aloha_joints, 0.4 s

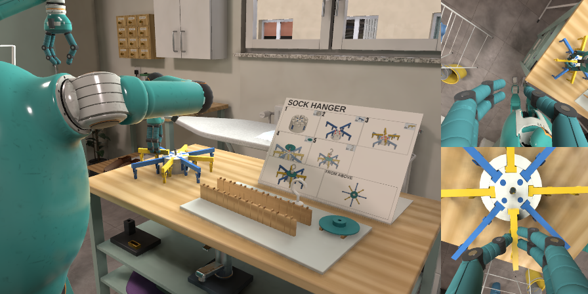R joints 81 47 -62 78 -92 96 47, 522 -178 76, -9 3 -100, -100 -1 9, 4, tips 0 -11 145, 12 10 146, -12 10 147. L joints 119 47 -69 67 -71 114 -38, 491 128 387, 0 0 -100, 0 -100 0, 30, tips 0 24 146, 12 -23 147, -12 -23 147. Torso joints 482. Base. Camera -675 -609 453, 95 15 -28, 16 -99 0
[2.083, 0.828, -1.197, 1.173, -1.231, 1.982, -0.667, 0.24, 0.000, 0.024, 0.146, 0.012, -0.023, 0.147, -0.012, -0.023, 0.147, 1.406, 0.820, -1.076, 1.367, -1.614, 1.668, 0.815, 0.03, 0.000, -0.011, 0.145, 0.012, 0.010, 0.146, -0.012, 0.010, 0.147, 0.482, 0.000, 0.000, 0.000]

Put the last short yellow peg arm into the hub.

[2.083, 0.828, -1.197, 1.173, -1.231, 1.982, -0.667, 0.23, 0.000, 0.024, 0.146, 0.012, -0.023, 0.147, -0.012, -0.023, 0.147, 1.384, 0.810, -1.087, 1.363, -1.632, 1.642, 0.811, 0.00, 0.000, 0.012, 0.131, 0.012, -0.008, 0.137, -0.012, -0.011, 0.136, 0.482, 0.000, 0.000, 0.000]
